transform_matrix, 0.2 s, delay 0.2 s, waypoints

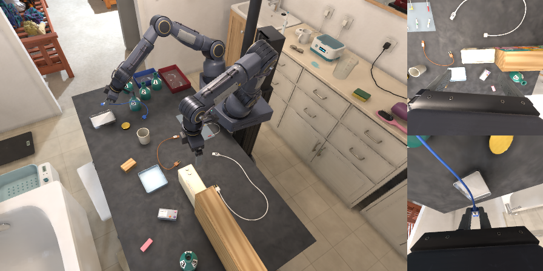R 719 -170 140, 57 -16 -81, 27 96 0, 17. L 435 431 330, 0 0 -100, 0 100 0, 110. Base. Camera 629 930 1093, -27 -56 -78, -92 39 4
right matrix: -0.777 0.273 0.567 0.719 0.220 0.962 -0.162 -0.170 -0.590 -0.001 -0.808 0.140; gripper: 0.017
left matrix: -1.000 0.000 -0.001 0.435 0.000 1.000 -0.001 0.431 0.001 -0.001 -1.000 0.330; gripper: 0.110
base: 0.000 0.000 0.000

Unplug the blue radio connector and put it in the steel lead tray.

right matrix: -0.810 0.268 0.521 0.773 0.228 0.963 -0.142 -0.192 -0.540 0.004 -0.842 0.043; gripper: 0.000
left matrix: -1.000 0.000 -0.001 0.434 0.000 1.000 -0.001 0.431 0.001 -0.001 -1.000 0.330
